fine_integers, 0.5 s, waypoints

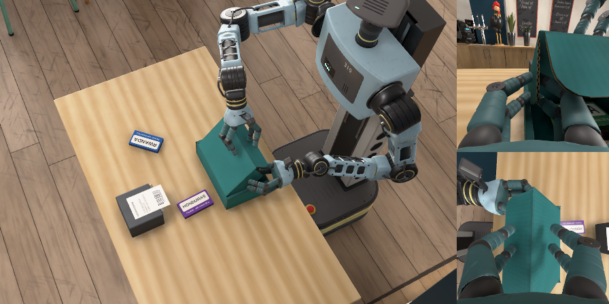R 497 72 187, 8 50 -86, 99 2 10, 53, tips 19 -34 131, 19 34 131, -19 34 131, -19 -36 131. L 509 163 110, 99 -14 3, -14 -99 3, 0, tips 18 7 130, 19 -6 130, -19 -9 131, -19 5 130. Base. Camera 947 763 1567, -25 -43 -87, -89 45 4
49705,7229,18685,-19126,-20075,-6156,5251,1853,-3422,13130,1857,3449,13085,-1857,3413,13085,-1857,-3601,13118,50932,16348,11021,21076,-1176,21589,0,1820,722,12986,1857,-638,12968,-1857,-921,13118,-1857,482,12975,0,0,0

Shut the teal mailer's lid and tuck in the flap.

49438,7273,20539,-18880,-18565,-3619,5315,1853,-3465,13121,1857,3464,13062,-1857,3452,13074,-1857,-3380,13138,50919,16331,11059,21097,-1131,21509,0,1855,-533,12358,1857,614,12403,-1857,1000,12152,-1857,-1040,12138,13,-3,0
